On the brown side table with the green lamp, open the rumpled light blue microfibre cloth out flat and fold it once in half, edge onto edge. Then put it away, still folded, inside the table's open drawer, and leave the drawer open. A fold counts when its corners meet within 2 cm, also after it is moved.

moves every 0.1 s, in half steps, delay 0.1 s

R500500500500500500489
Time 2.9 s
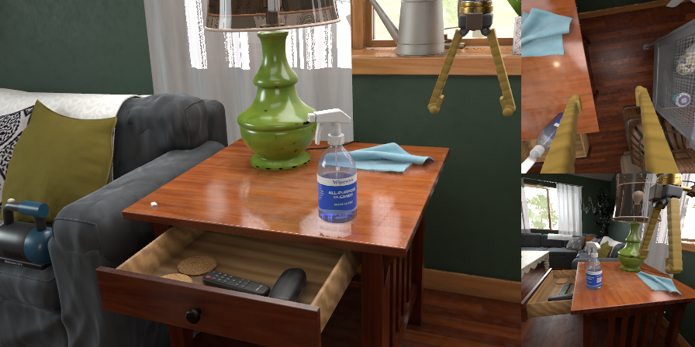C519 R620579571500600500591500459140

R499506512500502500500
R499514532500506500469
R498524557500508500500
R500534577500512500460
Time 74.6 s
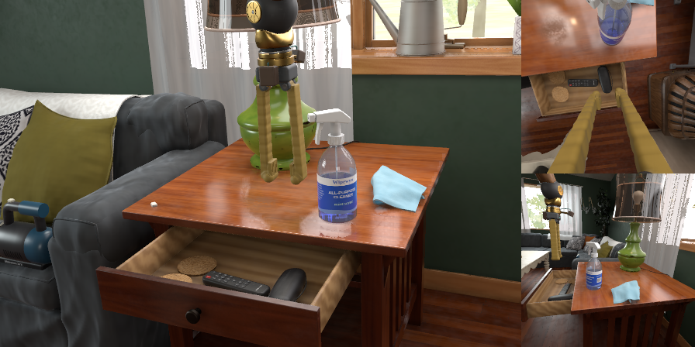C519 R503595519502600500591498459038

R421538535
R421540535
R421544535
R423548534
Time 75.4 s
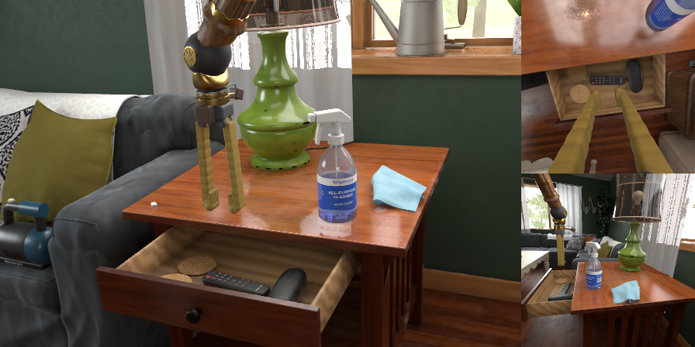C519 R471615533501600499591499459038

R441562524
R442564523
R444564523
R450562521
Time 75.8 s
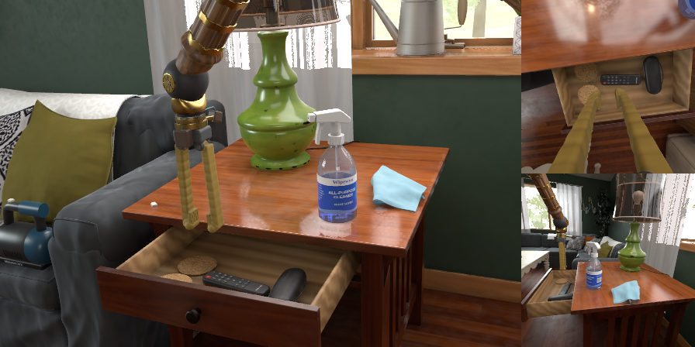C519 R458629538501600499591499459038

R454556520
R457552518
R459552517
R461552516
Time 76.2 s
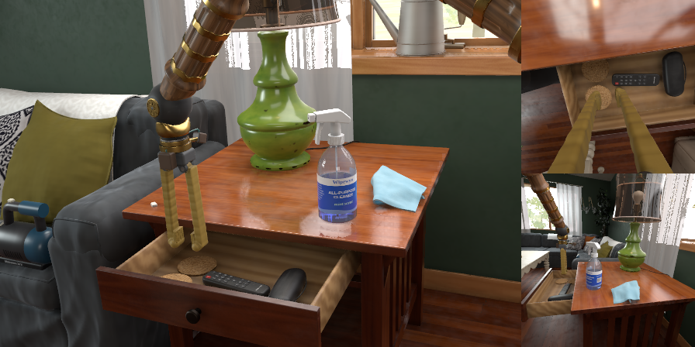C519 R448641542501600499591499459038

R462550513
R468542512
R476536510
R481530510
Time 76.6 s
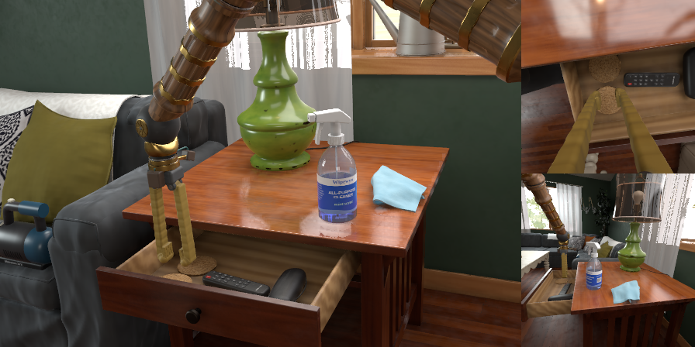C519 R440651545501600500591499459038

R483526507
R490514503
hold
hold
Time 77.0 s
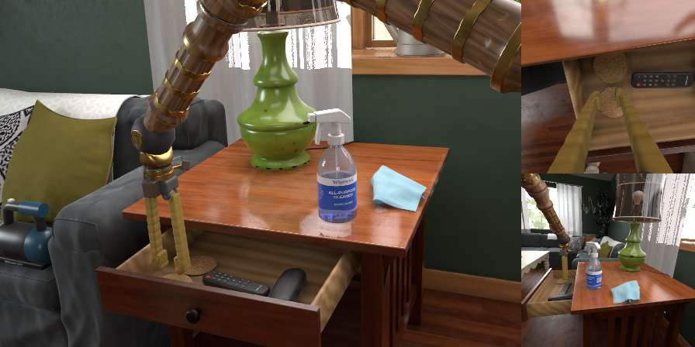C519 R438656546500600500591500459038

hold
hold
R503476501
R506450503500500500497
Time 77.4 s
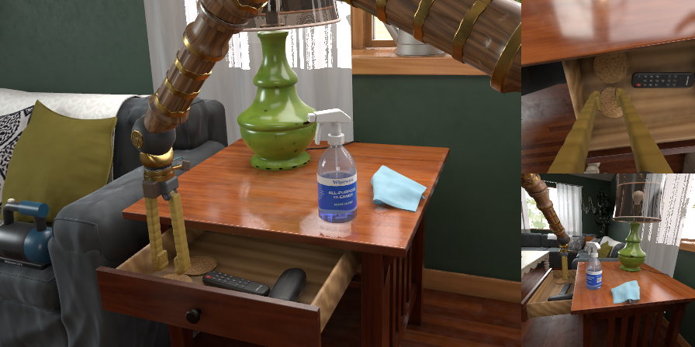C519 R438655546500600500591500459038

R512426505500500500497
R517416507
R531408516499496498500
R542404523499490498500
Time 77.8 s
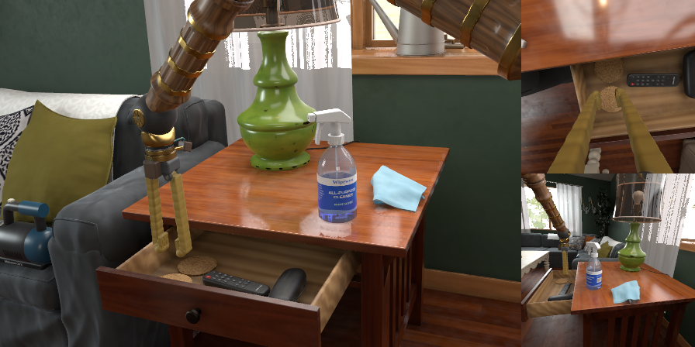C519 R441639548500600500591500459038

R549406529499488498500
R555410532499490498500
R565420538499488498500
R573432545500484500500
